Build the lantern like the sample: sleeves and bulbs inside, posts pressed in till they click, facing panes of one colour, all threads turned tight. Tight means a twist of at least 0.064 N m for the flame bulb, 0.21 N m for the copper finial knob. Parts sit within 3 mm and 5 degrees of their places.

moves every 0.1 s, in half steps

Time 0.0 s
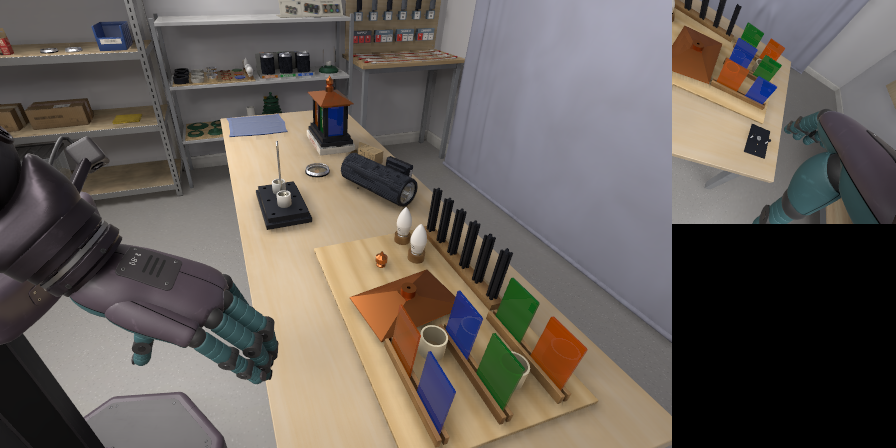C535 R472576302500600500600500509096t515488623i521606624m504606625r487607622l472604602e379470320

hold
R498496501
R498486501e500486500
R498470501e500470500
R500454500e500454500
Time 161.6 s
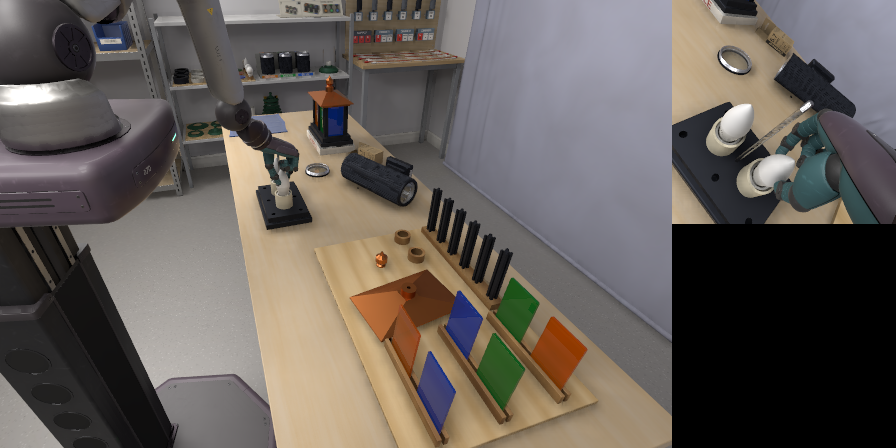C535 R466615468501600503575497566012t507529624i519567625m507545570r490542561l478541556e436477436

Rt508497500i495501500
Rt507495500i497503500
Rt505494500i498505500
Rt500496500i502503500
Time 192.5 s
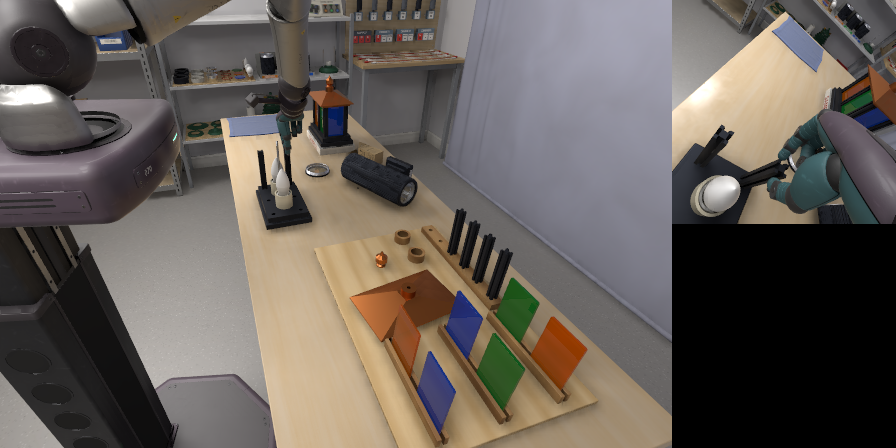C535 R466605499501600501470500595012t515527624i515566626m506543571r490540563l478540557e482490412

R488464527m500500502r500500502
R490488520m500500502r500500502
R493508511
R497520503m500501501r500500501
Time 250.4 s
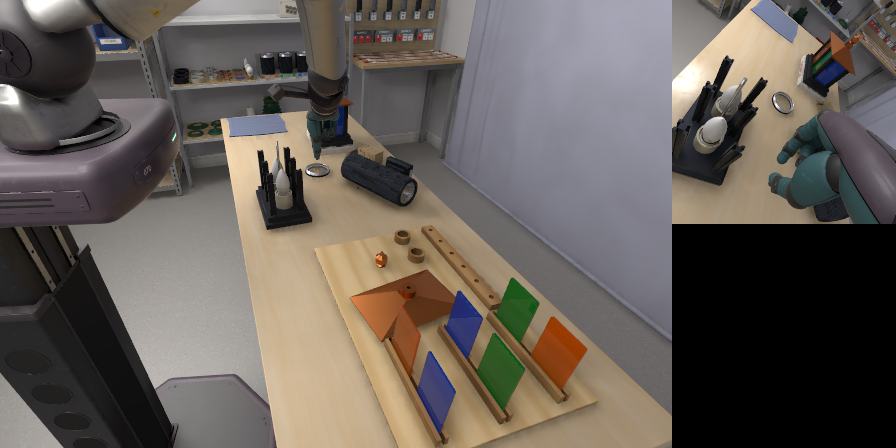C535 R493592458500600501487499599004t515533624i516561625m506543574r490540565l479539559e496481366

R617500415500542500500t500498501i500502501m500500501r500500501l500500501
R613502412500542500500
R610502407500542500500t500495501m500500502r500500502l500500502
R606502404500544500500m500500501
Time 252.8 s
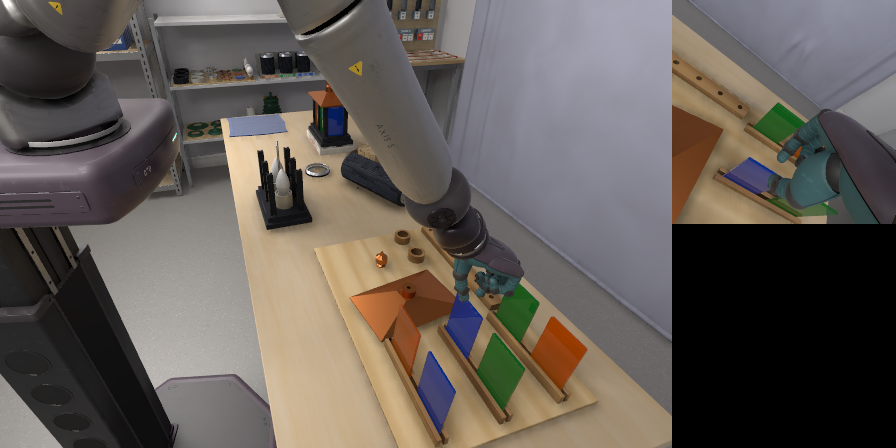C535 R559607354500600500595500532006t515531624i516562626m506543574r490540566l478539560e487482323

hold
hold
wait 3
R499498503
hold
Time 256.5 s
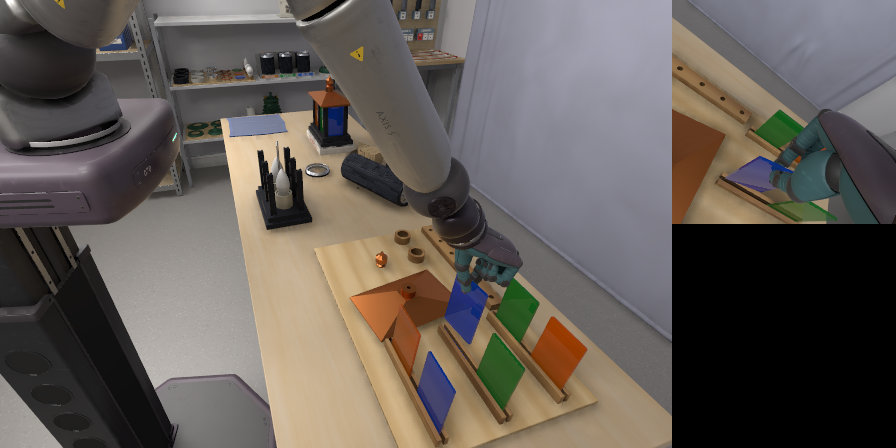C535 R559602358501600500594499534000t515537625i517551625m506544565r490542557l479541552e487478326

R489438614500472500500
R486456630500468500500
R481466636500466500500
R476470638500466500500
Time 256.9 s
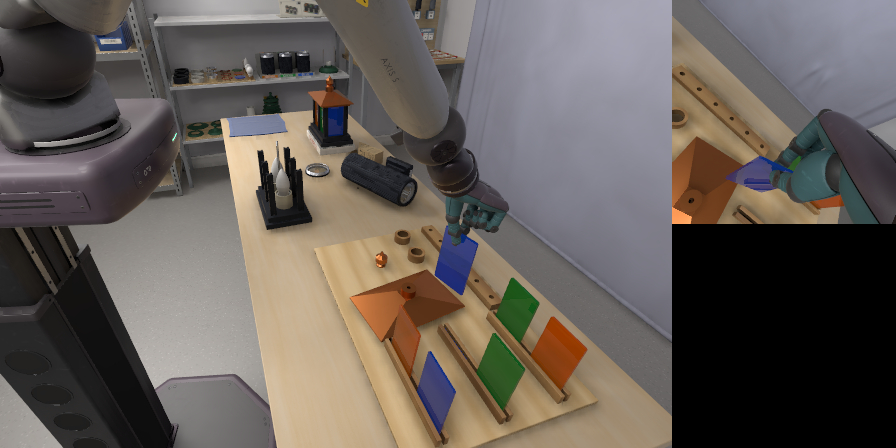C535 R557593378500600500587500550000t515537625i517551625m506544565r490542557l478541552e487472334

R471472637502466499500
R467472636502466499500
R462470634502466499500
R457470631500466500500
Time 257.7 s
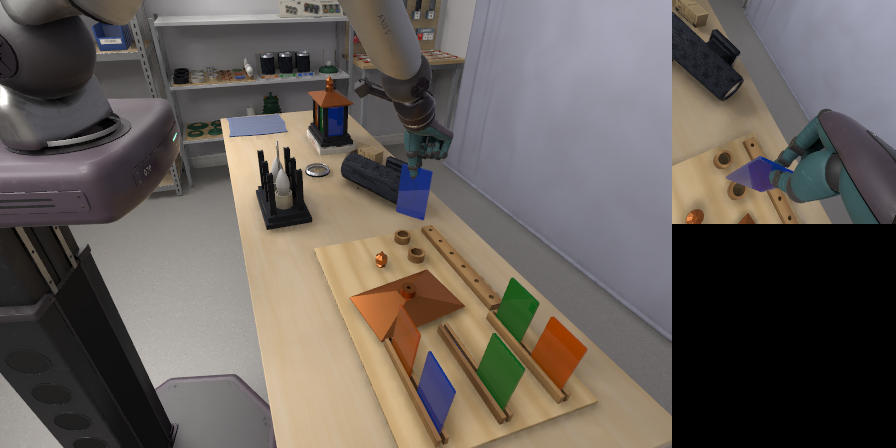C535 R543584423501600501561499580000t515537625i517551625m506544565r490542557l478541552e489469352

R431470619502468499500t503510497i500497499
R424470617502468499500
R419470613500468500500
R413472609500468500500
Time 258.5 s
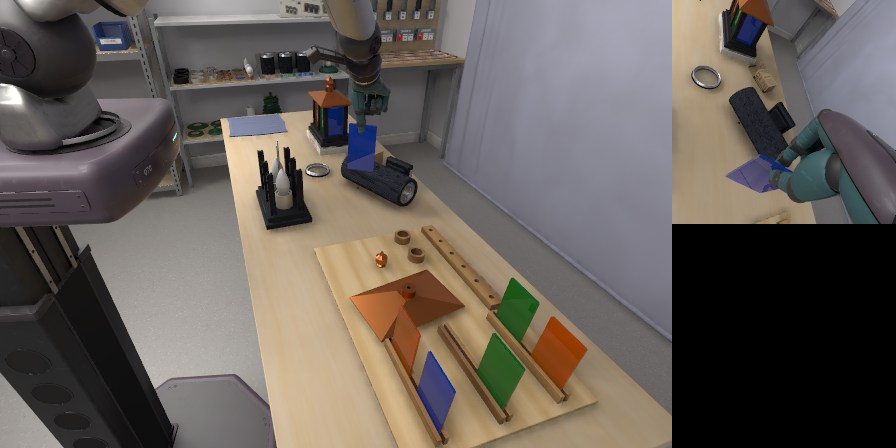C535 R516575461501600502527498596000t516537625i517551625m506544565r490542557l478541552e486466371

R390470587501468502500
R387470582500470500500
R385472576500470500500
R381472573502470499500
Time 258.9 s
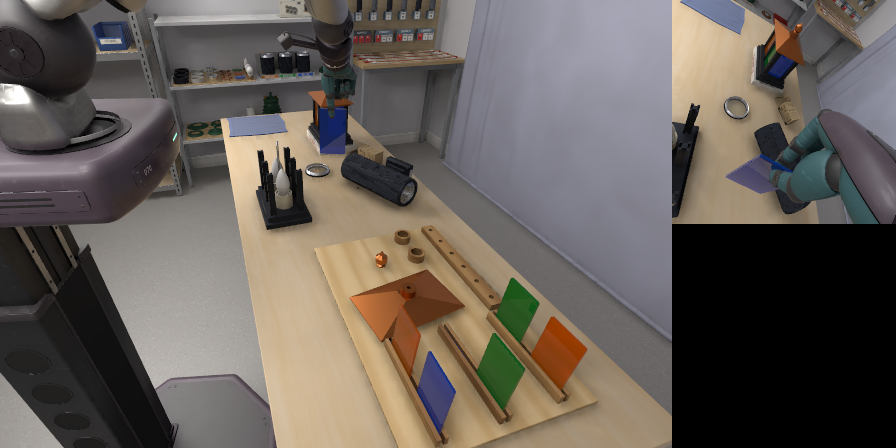C535 R500571474500600502511498599000t516537625i517551626m506544565r490542557l478541552e483464380

R378474570503470501500
R374476565502470499500
R373480561500470500500
R370484558500470500500
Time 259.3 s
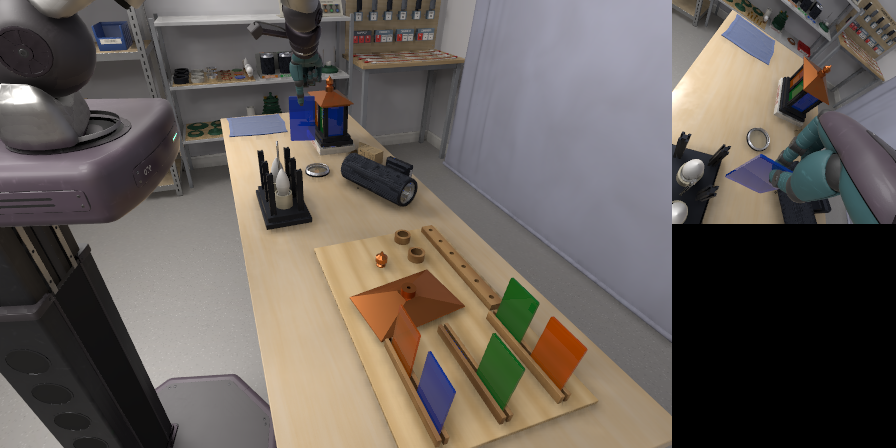C535 R477567487500600502491498600000t516537625i517551626m506544565r490542557l478541552e478462389

R380504550501472502500
R397534540501476502500
R424554526500482500500t501510497
R456558513
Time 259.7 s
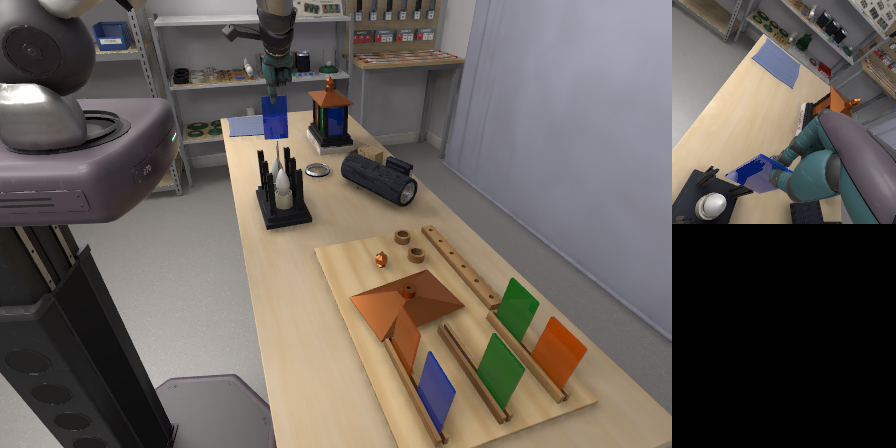C535 R459571495499600502477498597000t516537625i517551626m506544565r490542557l478541552e476465398

R479544505502496499500
R491524499
hold
hold
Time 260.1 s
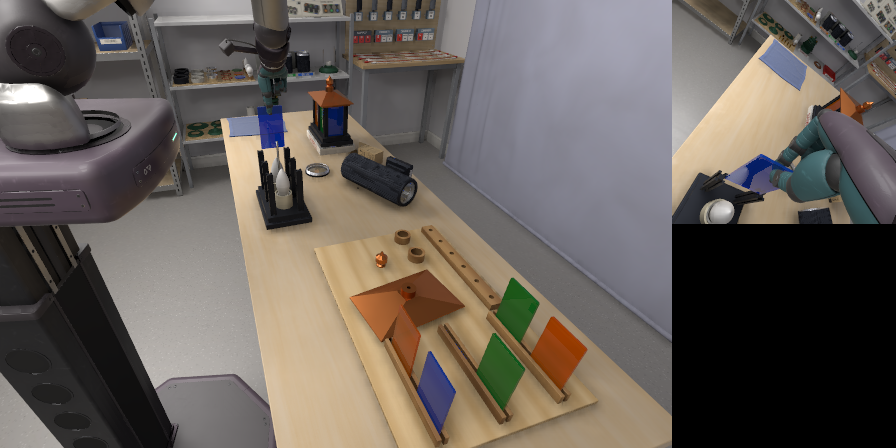C535 R456577496499600502475497597000t515537625i517552626m506544565r490542557l478541552e476468402

hold
hold
hold
hold
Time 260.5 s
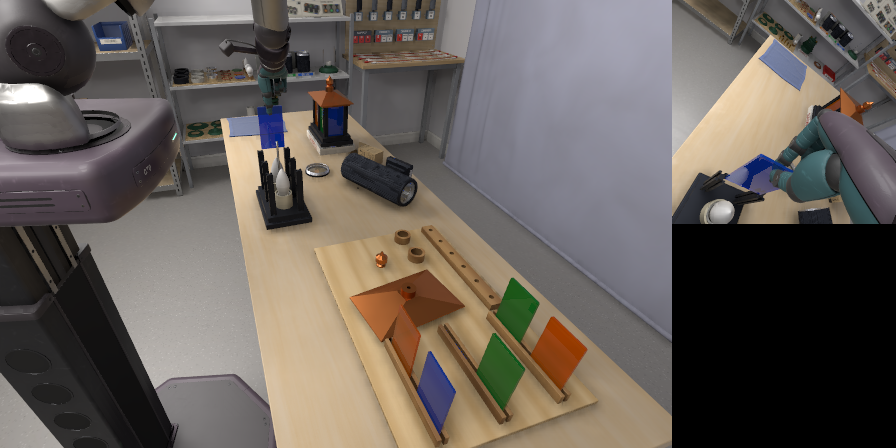C535 R456577496499600503475497597000t515537625i517552626m506544565r490542557l478541552e476469402

R499496496
hold
hold
R499500496
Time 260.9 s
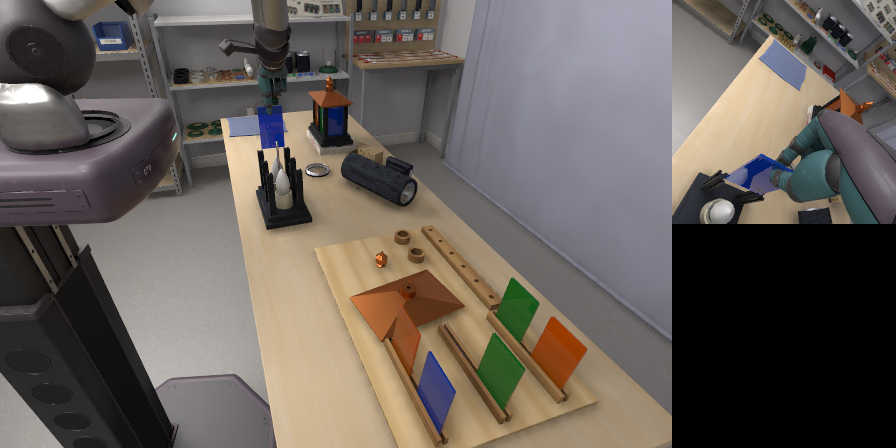C535 R456577496499600503475497597000t515537625i517552626m506544565r490542557l478541552e476468402

R500504494504500501500
R499508492
R500510494
R499512496
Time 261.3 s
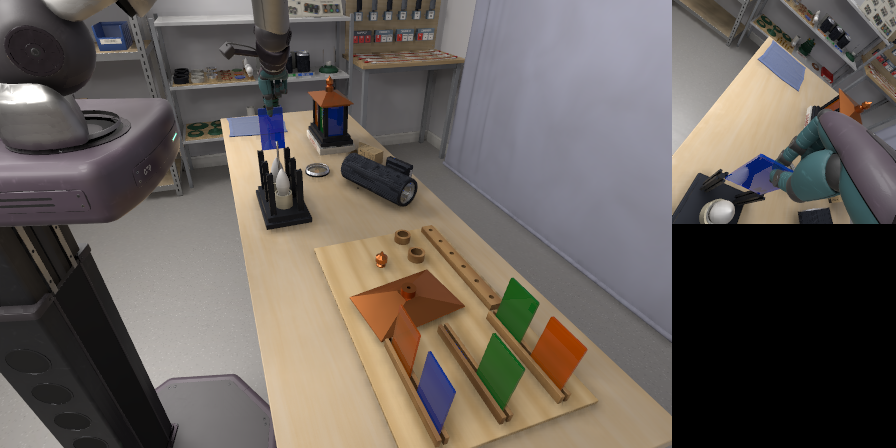C535 R457578495499600504475495597000t515538625i517552626m506544565r490542557l478541552e477469401

R497514497
R497498497
hold
R499496496
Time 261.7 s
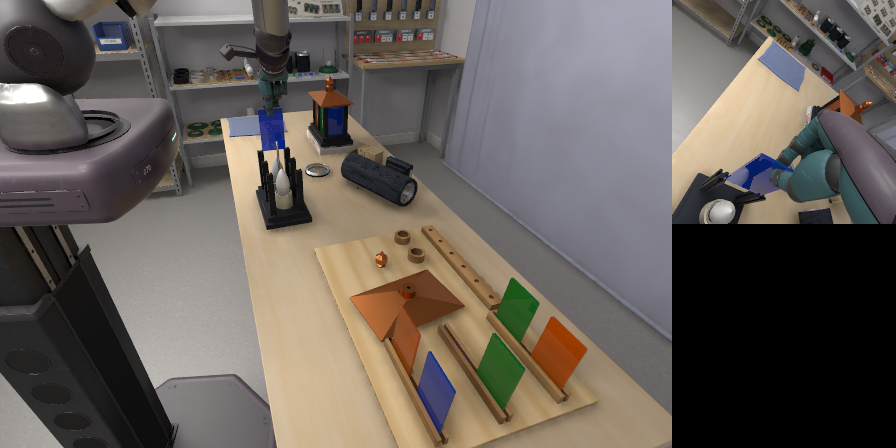C535 R457578495499600505475495597000t515538624i517552626m506544565r490542557l478541552e477470401

hold
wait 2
R497492497
R497486497
R497486497
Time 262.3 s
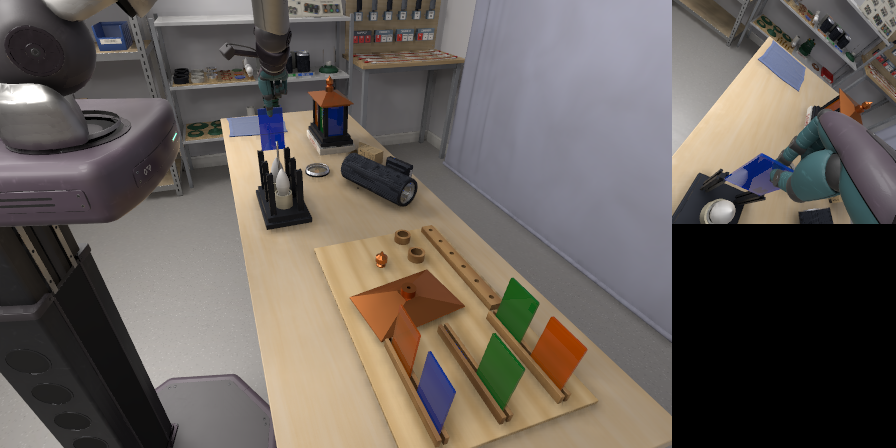C535 R457578495499600504475495597000t515538624i517552626m506544565r490542557l478541552e477469401

R499490498
R499494498
hold
hold
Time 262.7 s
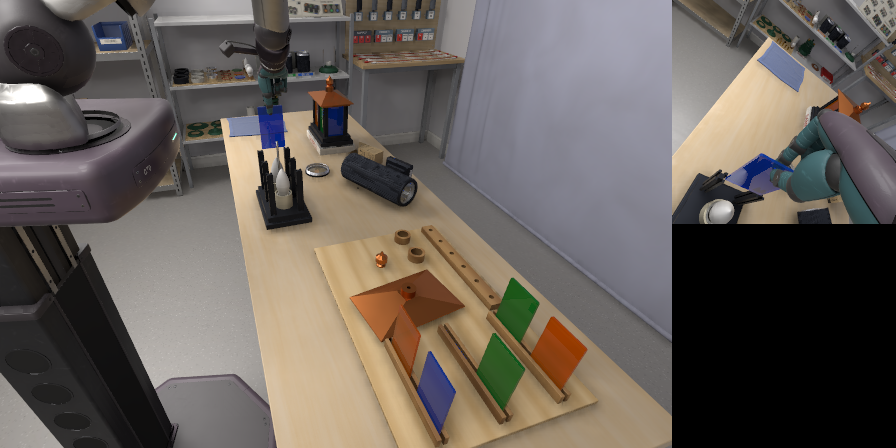C535 R457577495499600504475495597000t515538624i517552626m506544565r490542557l478541552e477469400

hold
R497502499504500499500
R497508499506500500500
R497512499
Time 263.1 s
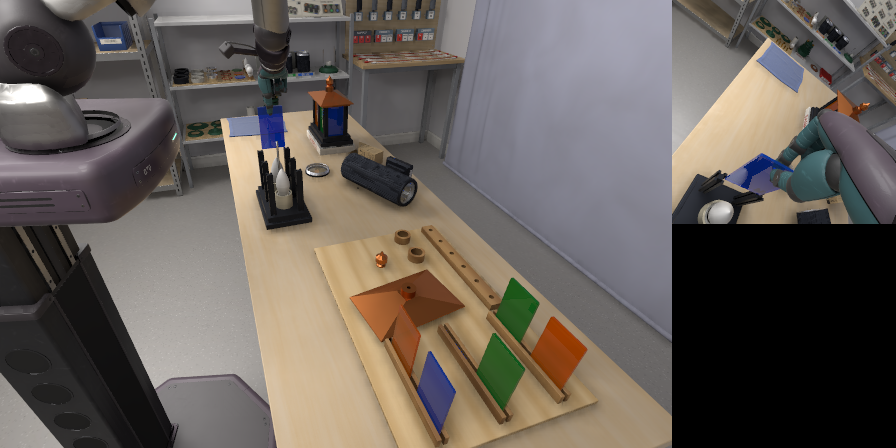C535 R457577495499600506475494597000t515538624i517552626m506544565r490542557l478541552e477469400

R499512498
R497512499
R497512499
R497510497
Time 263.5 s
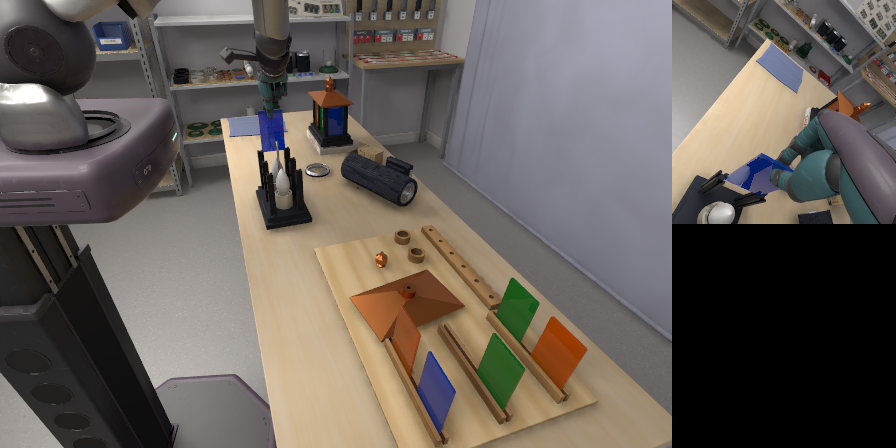C535 R456580496499600507475493597000t515538624i517552626m506544565r490542557l478541552e478471401

hold
hold
hold
R499518498
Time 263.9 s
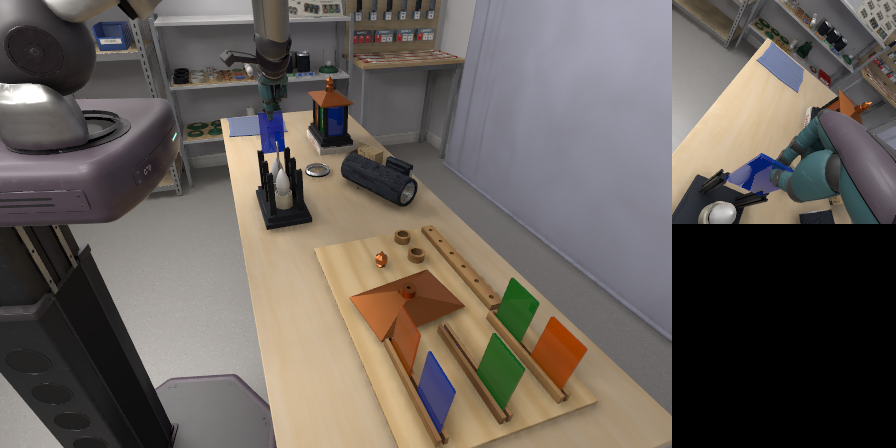C535 R456581495499600507475493597000t515538624i517552626m506544565r490542557l478541552e478471401

R499540498
R499566498
R497580499
R499590496
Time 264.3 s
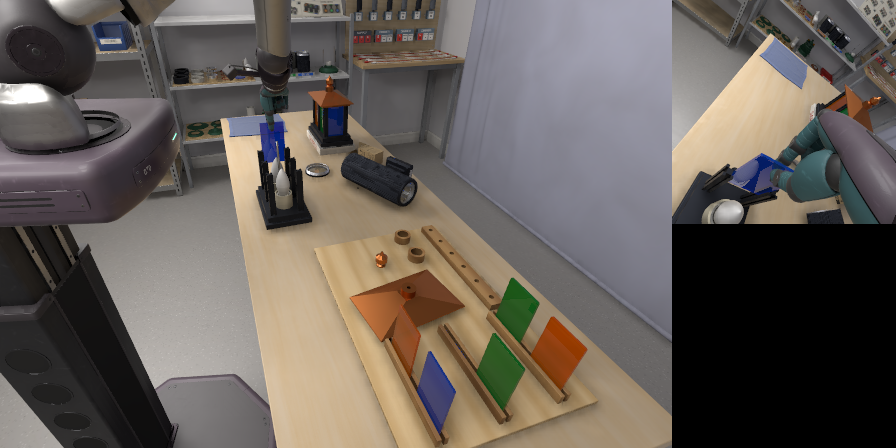C535 R457590496499600507475493597000t515538624i517552626m506544565r490542557l478541552e480477405

R499588498
R499578498
R497564499
R499546498
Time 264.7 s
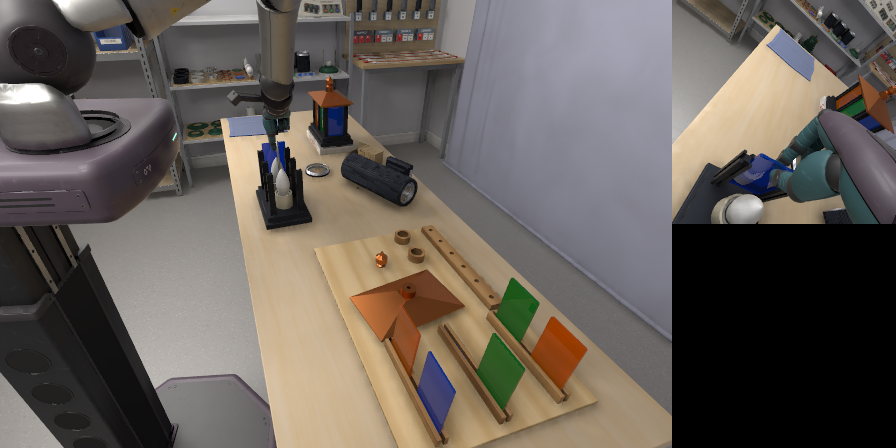C535 R457604496499600507475493597000t516538625i517552626m506544565r490542557l478541552e482487410

R497534499
R499518498
hold
hold
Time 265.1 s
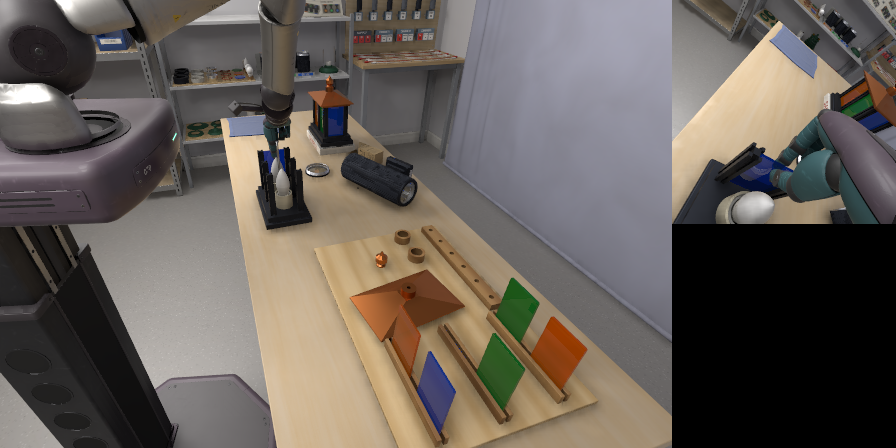C535 R457608495499600507475493597000t516538625i517552626m506544565r490542557l478541552e483491411

hold
Rt501505498i500498499
Rt500499500i500501500
Rt500498500i500502500
Rt500497500i499505501
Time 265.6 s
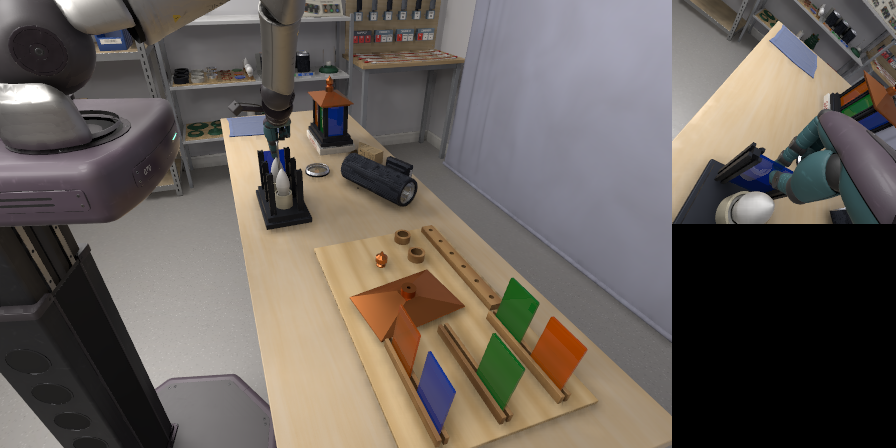C535 R457608496499600507475493597000t516535625i517552626m506544565r490542557l478541552e483491411

Rt500493500i498513500m500500502r500500502l500500502
Rt500493499i498515499m500499506l500500503
Rt500497499i499509498m500500506r501497504l500499503
Rt500501500i500502500m500501504r500497504l500500503
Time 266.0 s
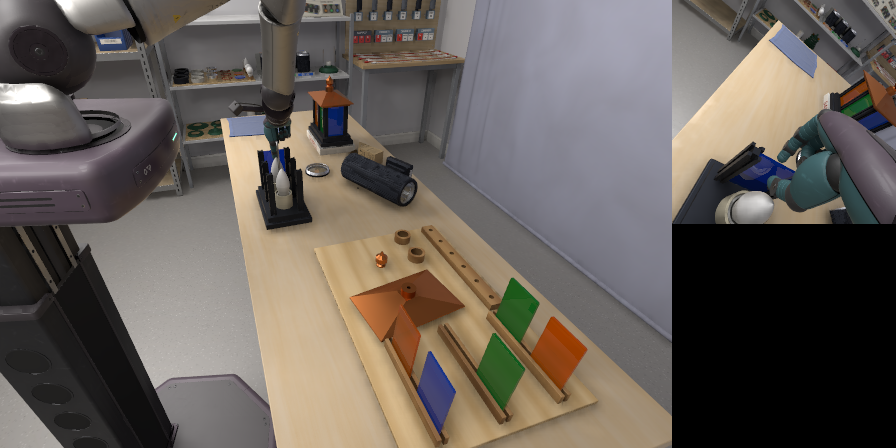C535 R457608496499600507475493597010t515529624i515564625m506544570r490541560l478541555e483491411

R497488499t500503500m500500502r500498504l500500502
R497468499i500498500m500500502l500500502
R506436494500502500500t500501500m500499503r500501503l501499503
R519408487500504500500m500500502r500500502
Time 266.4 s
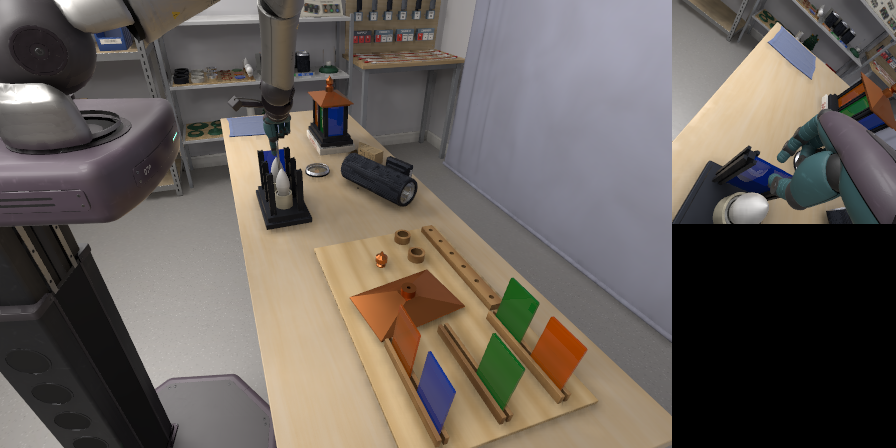C535 R457604495499600507475493597006t515532624i516562625m506544573r490539564l478540558e482487410

R544398474500510500500m500500502r500501502
R574412457500518500500
R598440441498524501500
R613468429498528501500
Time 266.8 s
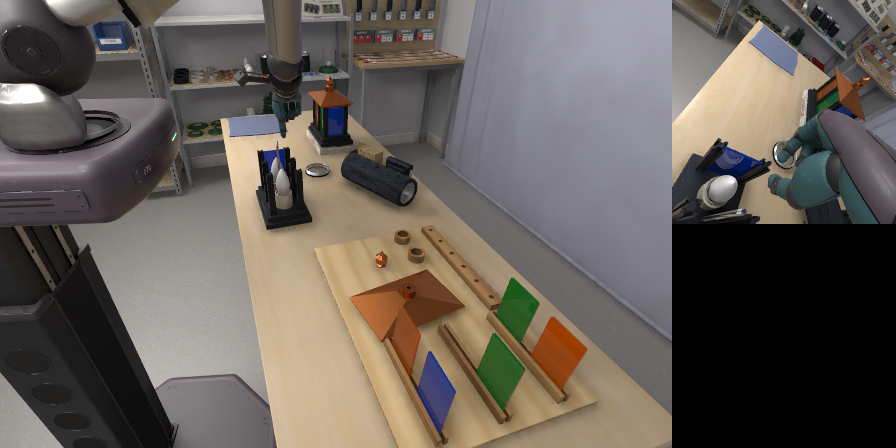C535 R468589490500600507484493598006t515532624i515562625m506544574r490540566l479540560e483476399

R617488421498530501500
R615500416498530501500
R612504408497532499500
R608506403497532499500
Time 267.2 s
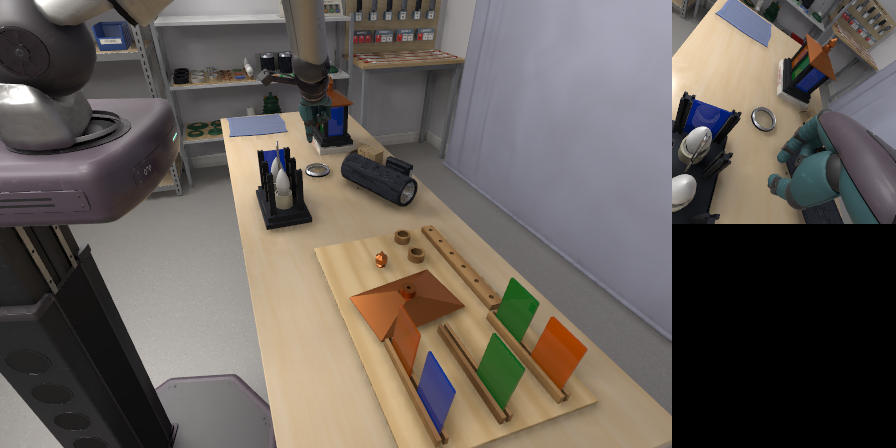C535 R488588476500600506501494600006t515532624i515562625m506544575r490540566l479540560e488473385

R604504398497532499500
R599506394498532501500
R594504391498532501500
R587506385498532501500
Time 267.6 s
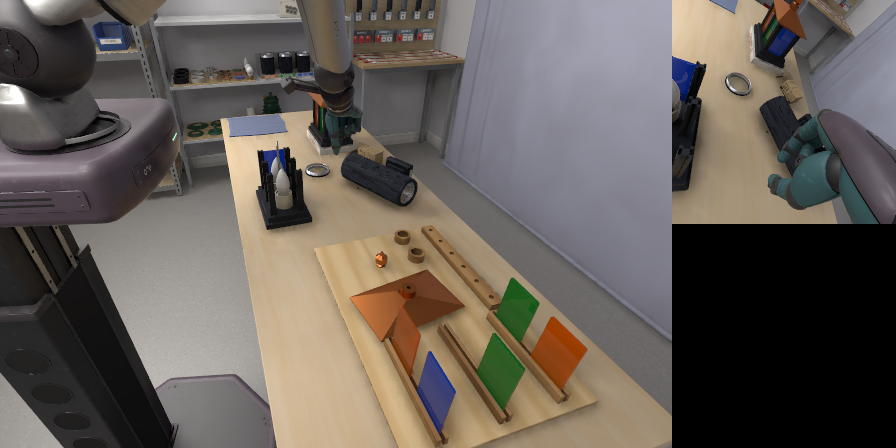C535 R505590459501600505520495598006t515532624i515562625m506544575r490540566l479540560e490472373

R581506381498534501500
R576506376498534501500
R568504373498534501500
R563504370498534501500
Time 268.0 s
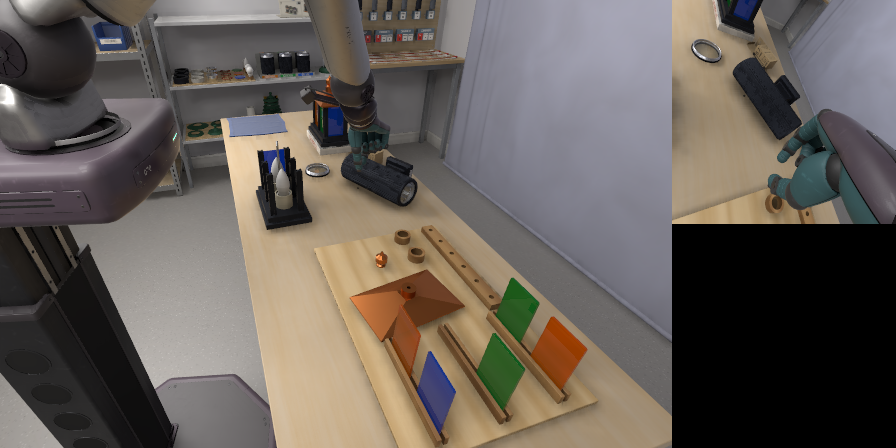C535 R519591439501600504539496592006t515532624i515562625m506544575r490540566l479540560e490470359

R557506366498534501500
R550506362498536501500
R543506360498536501500
R536504359498536501500
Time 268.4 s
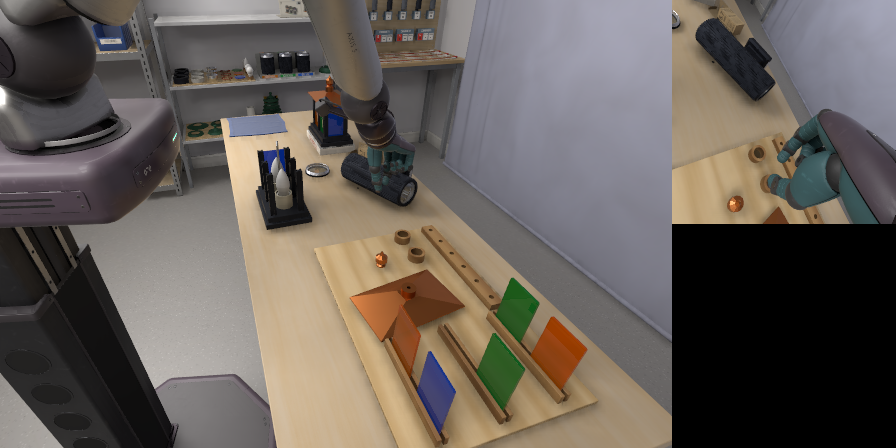C535 R528592416501600502557497582006t515532624i515562625m506544575r490540566l479540560e488469347

R531504358498536501500
R524506356498536501500
R518506356498536501500
R513506356498538501500
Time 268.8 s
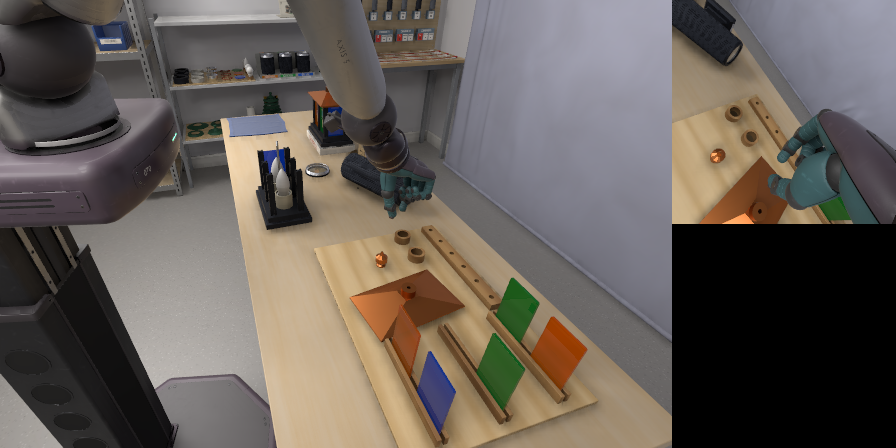C535 R533593392501600501573498568006t515532624i515562625m506544575r490540566l479540560e483467335

R507506356498538501500
R503506355498538501500
R498506355498538501500
R494510354501538502500
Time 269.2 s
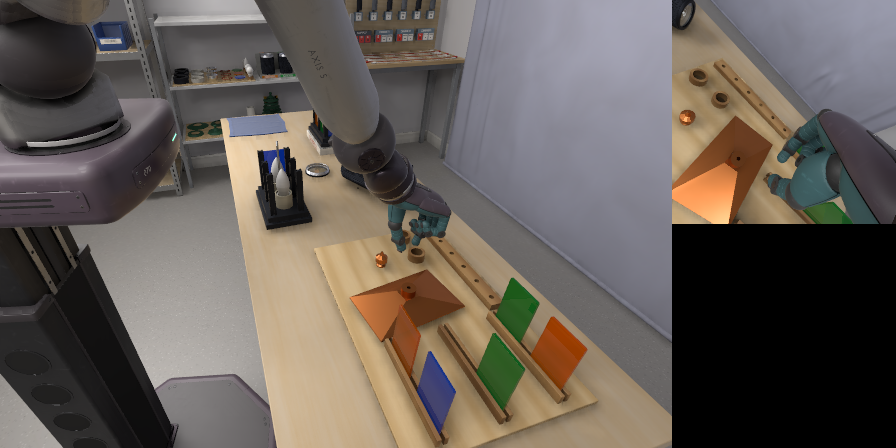C535 R534594368501600500586499550006t515532624i515562625m506544575r490540566l479540560e477466324

R490526368501534502500
R489552389500530500500
R492568422498522501500
R493568456
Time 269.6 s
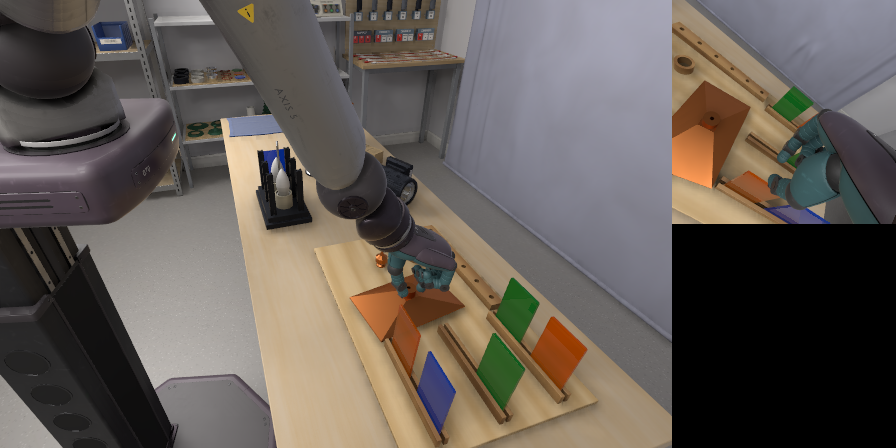C535 R533601348500600501594500534006t515532624i515562625m506544575r490540566l479540560e474471314

R497548480
R496526495
R497510499
hold
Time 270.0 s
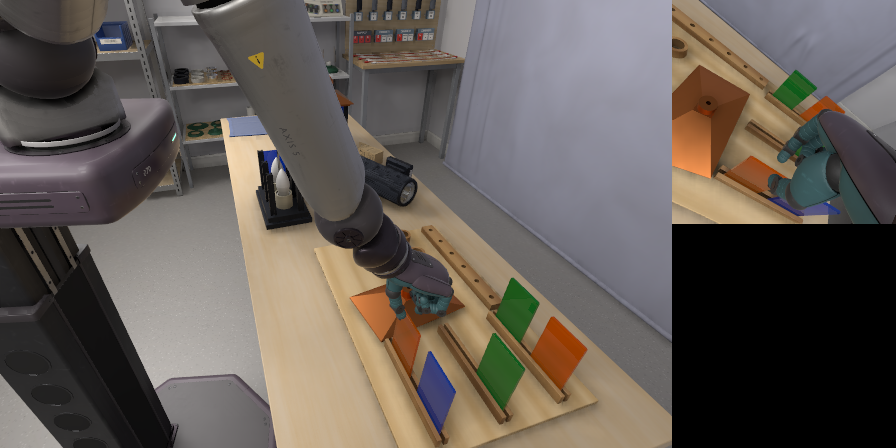C535 R532608345500600500595500532006t515532624i515562625m506544575r490540566l479540560e477476313

hold
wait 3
R499498503
hold
hold
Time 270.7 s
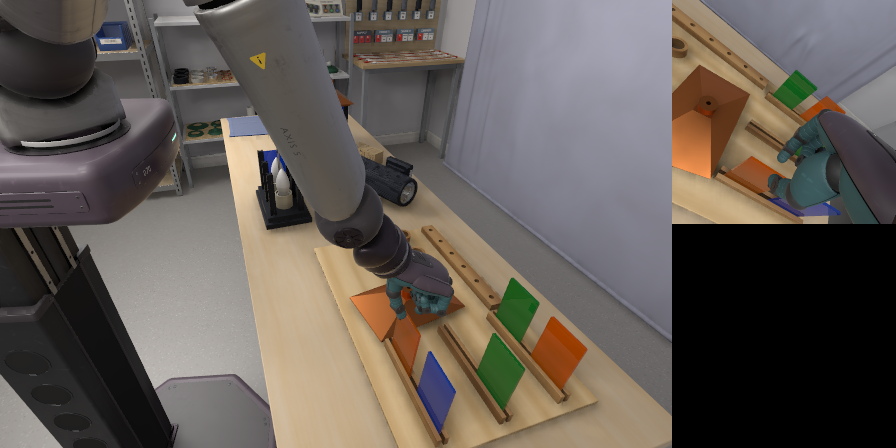C535 R533608345500600500595500532006t515532624i515562625m506544575r490540566l479540560e477476314

hold
R498514501
R498528501
R498538501
R498536501
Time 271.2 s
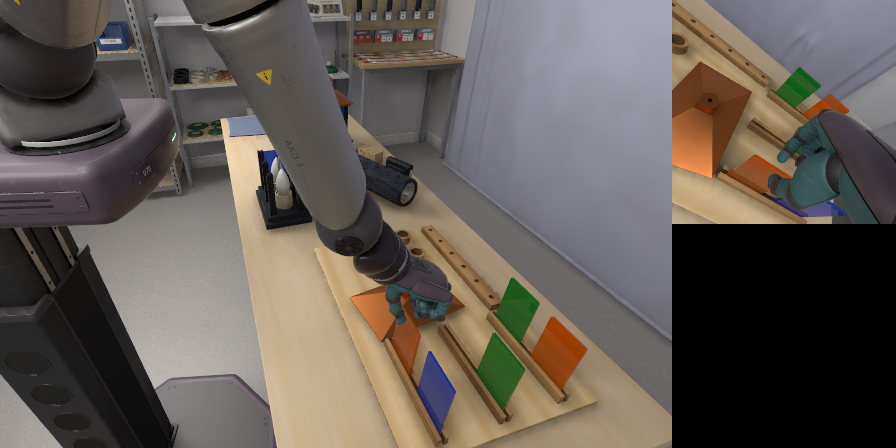C535 R533611346500600500595500532006t515532624i515562625m506544575r490540566l479540560e479479313

R496524501
hold
R498502501
Rt499505500i500496500
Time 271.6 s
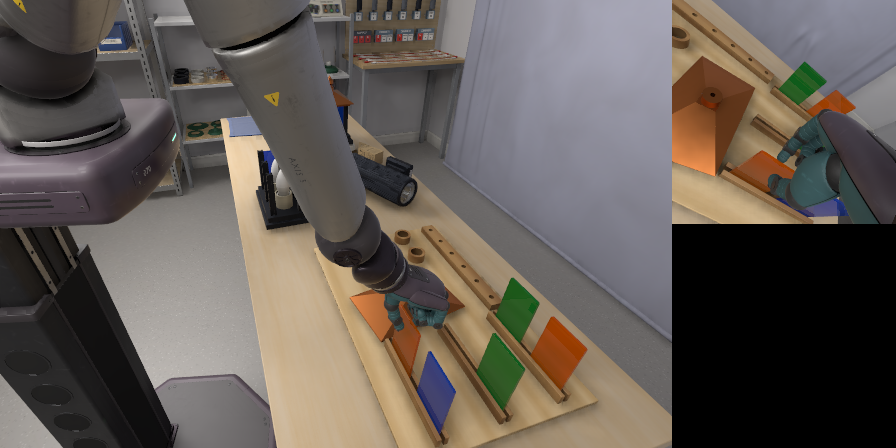C535 R532615346500600500595500532006t515532624i515562625m506544575r490540566l479540560e481481313

hold
hold
Rt500504500i500496500
Rt500504500i500496500
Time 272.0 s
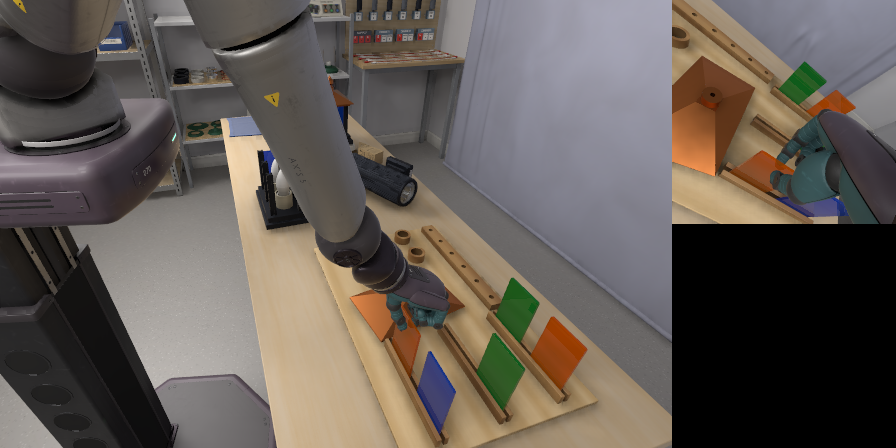C535 R532615346500600500595500532000t515537624i516558625m506544575r490540566l479540560e481481313

Rt500504500i500496500
Rt500505500i500495500
Rt500502499i500498499
Rt501506497i501494497m500500497r500500498l500500498
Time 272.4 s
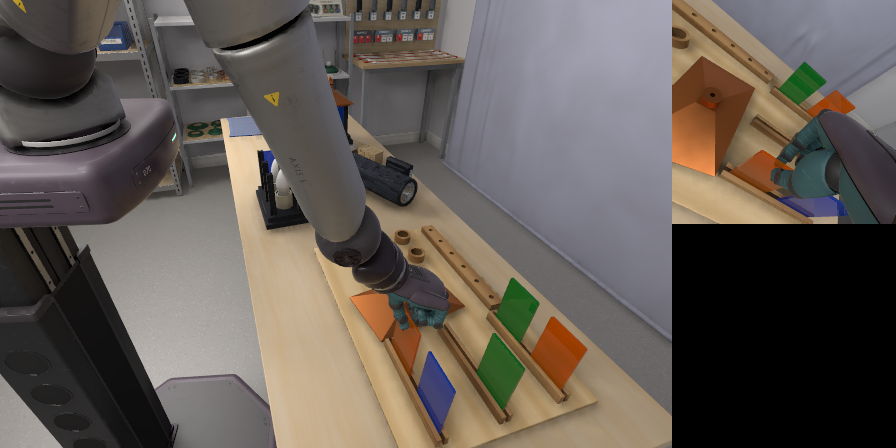C535 R532614346500600500595500532000t515539625i516555626m506544575r490540566l479540560e481481313

Rt501507497i501493497r500500497
Rt501508498i501493498m500500497r500500497l501500497
Rm500500497r500500497
Ri501493498m500500497r500500497l501500498
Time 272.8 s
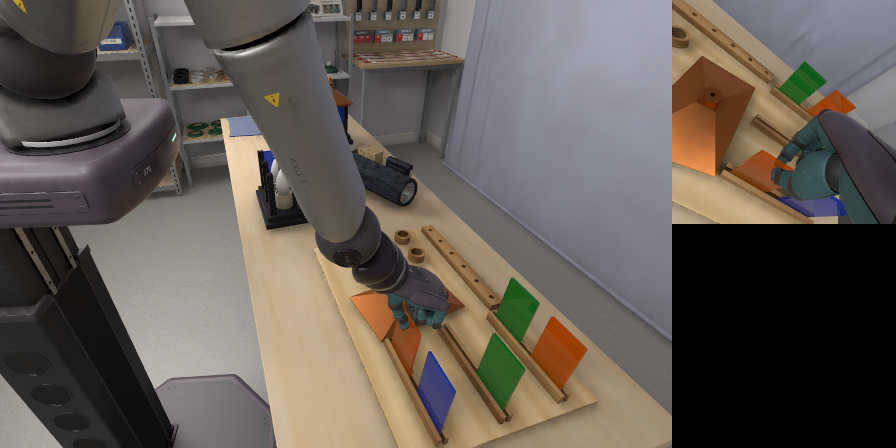C535 R532615346500600500595500532000t515540624i516555625m506544571r490540563l479540557e481481313

Rm500500497r500500497l500500498
hold
Rm500500497r500501497l500500498
hold
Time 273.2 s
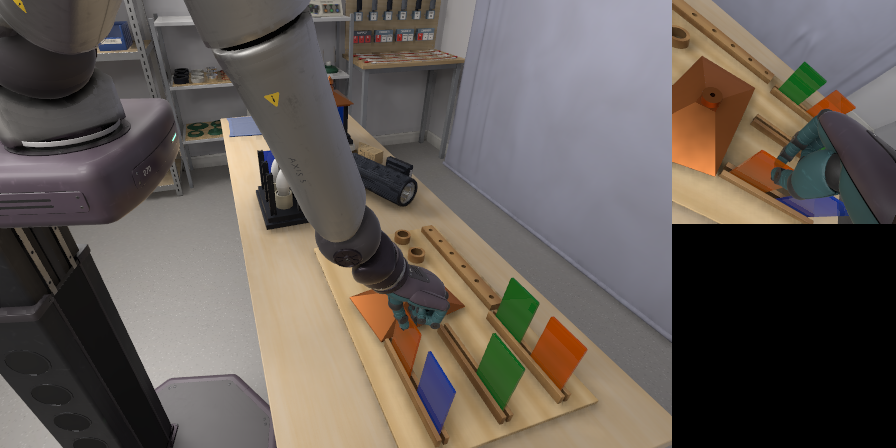C535 R532615346500600500595500532000t515540624i516555626m507544567r490540559l479540554e481481313

R498488501500502500500
R498468501m500501498r499501499l500501499
R496438508
R495410521499504498500
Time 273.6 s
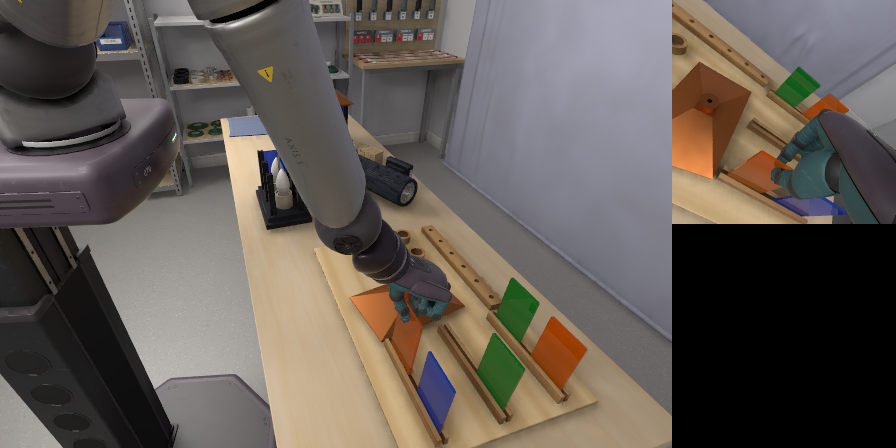C535 R532609346500600500595500531000t515540624i516555626m507545565r490541558l478541553e479477314

R489400546499508498500
R481408581502516499500
R473426607502520499500
R469440623500522500500
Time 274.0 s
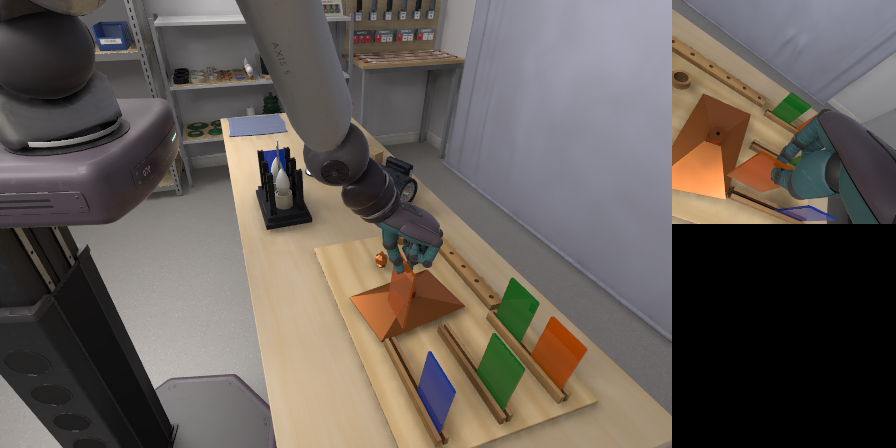C535 R530594360501600501597499522000t515540624i516555626m507545565r490541558l478541553e476462330

R464450627499520498500
R460454630499518498500e482448656
R455456628499516498500
R453456626500516500500
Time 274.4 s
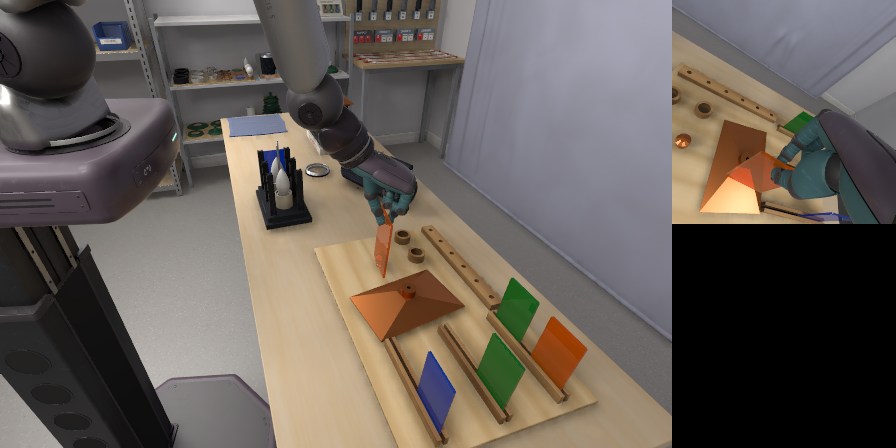C535 R523586381502600500599498512000t515540624i516555626m507545565r490541558l478541553e474452357

R450456625500514500500
R448456626500512500500
R444458625500510500500
R439458623502508499500e418474594
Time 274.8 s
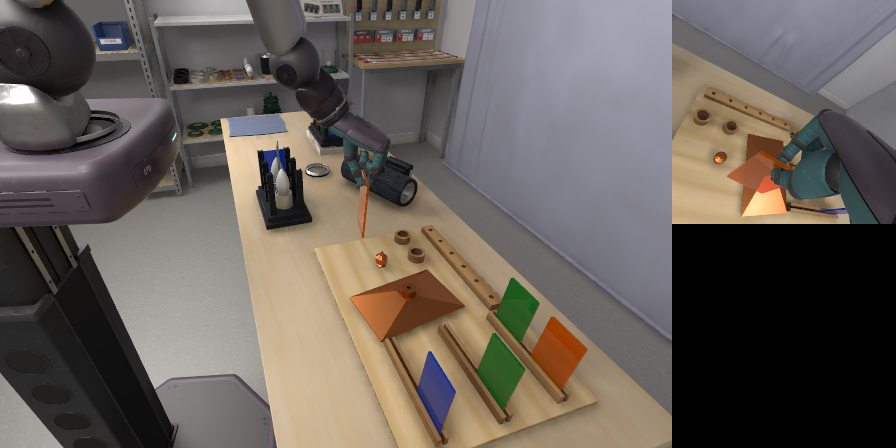C535 R515579403502600500600498505000t515540624i516555626m507545565r490541558l478541553e463446379

R436456622e419478572
R435456618501504497500e425482553
R431456617
R427458614500500500500
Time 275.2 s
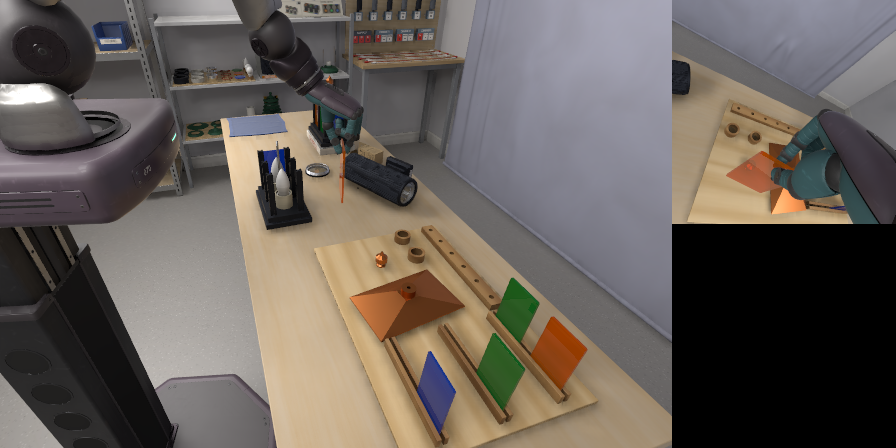C535 R504572423503600500600497503000t515540624i516555626m507545565r490541558l478541553e450442390

R425458613500498500500
R421458608500496500500
R418458607500496500500
R416456605500494500500
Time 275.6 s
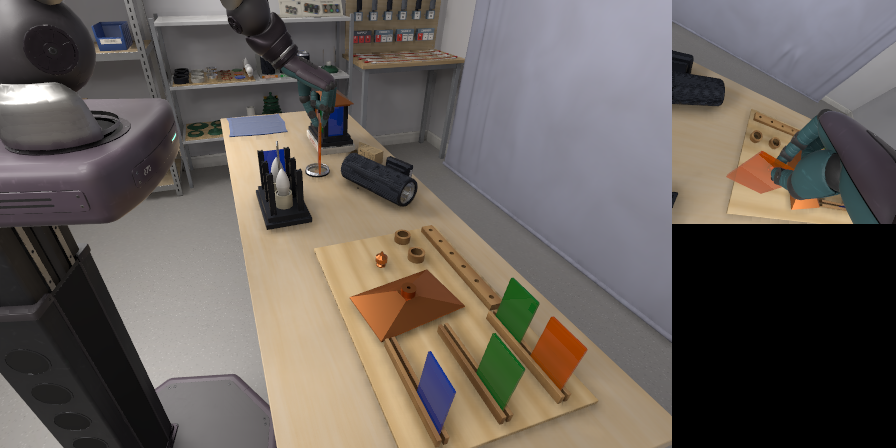C535 R491565442504600500600496505000t515540624i516555626m507545565r490541558l478541553e443441392

R413458604500492500500
R410456601502490499500
R407458598502488499500
R404460597502486499500
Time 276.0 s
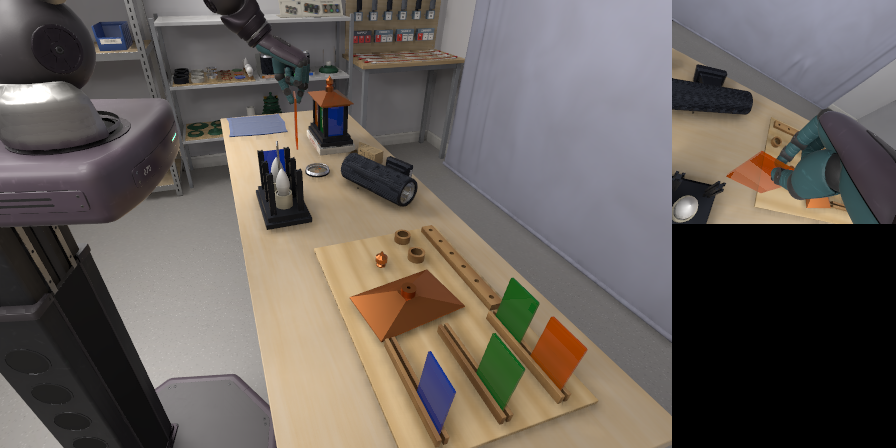C535 R477558459504600501599496511000t515540624i516555626m507545565r490541558l478541553e439441395

R402470595500484500500
R399482594500484500500
R400508590500484500500e481528562
R405540580502484499500
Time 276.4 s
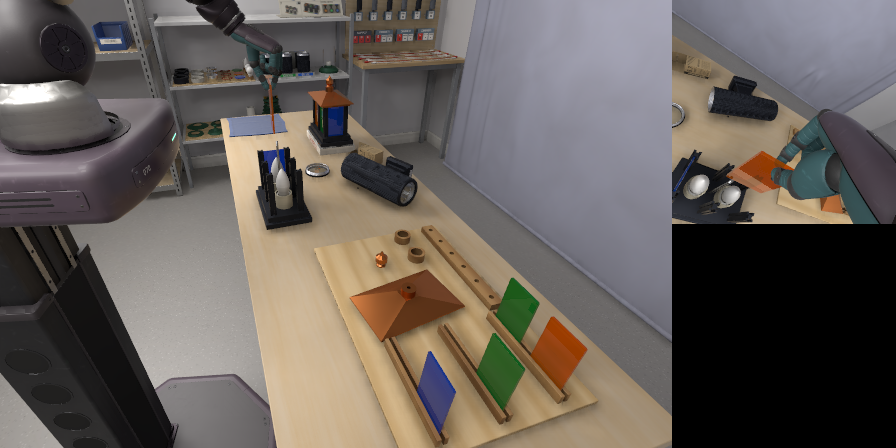C535 R462556474504600501598496519000t515540624i516555626m507545565r490541558l478541553e436443402

R422572563502486499500
R447596542502490499500
R469598521502494499500
R484582508
